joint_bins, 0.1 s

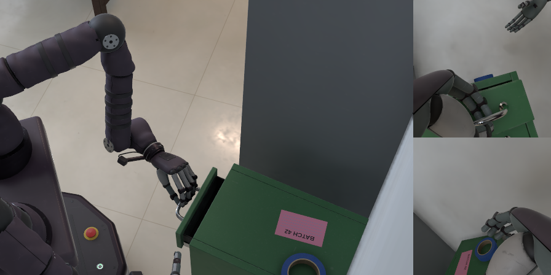R joints 52 0 -6 127 94 52 -66, 453 -408 856, 66 65 -38, 69 -72 -3, 114, tips 15 -24 137, 21 109 141, 4 109 141, -13 110 136, -28 111 118. L joints 3 72 -4 119 -67 -75 2, 490 -75 551, 9 -78 -62, -50 50 -71, 2, tips 15 -36 139, 22 -56 140, 5 -49 140, -13 -48 136, -28 -59 121. Torso joints 332. Camera 286 -965 2281, 17 52 -84, 95 -32 -1

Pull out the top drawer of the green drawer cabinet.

128 128 128 128 128 128 128 255 128 128 128 128 128 128 128 128 128 128 128 128 128 128 128 132 125 123 136 123 125 124 0 128 128 128 128 128 128 128 128 128 128 128 128 128 128 128 128
